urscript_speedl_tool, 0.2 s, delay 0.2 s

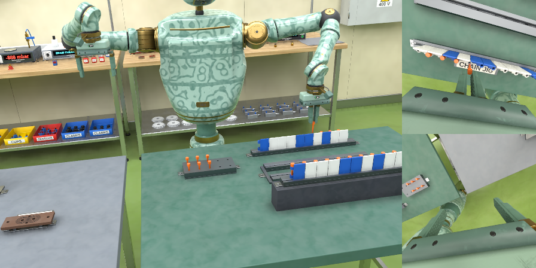R -405 351 1391, 0 100 0, -100 0 6, 110. L 430 615 1464, 0 100 0, -99 0 -14, 10. Camera 1590, -2 41 91, 100 6 0

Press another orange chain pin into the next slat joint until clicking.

speedl(in_tool([0.000, 0.000, 0.000, 0.00, 0.00, 0.00]), a=5) # right
rq_move(0) # right
speedl(in_tool([-0.003, -0.004, 0.036, 0.02, 0.06, 0.00]), a=5) # left
rq_move(255) # left
